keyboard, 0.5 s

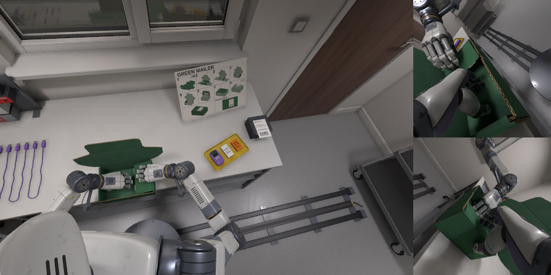R -161 978 259, -40 87 29, -90 -31 -32, 51, tips 15 14 125, 22 81 125, 4 80 126, -12 80 122, -28 82 109. L -292 1035 213, 0 99 11, -99 2 -16, 47, tips 16 -16 125, 21 -78 126, 4 -79 125, -12 -80 122, -27 -82 109. Base. Camera 1793, 11 89 43, 99 -12 0

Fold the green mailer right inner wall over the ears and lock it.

R> a1 f5 w1 i2 e1 l3 x1 thumb 0 0 -1 index -1 0 0 L> x6 thumb 0 2 0 index 0 -1 -1
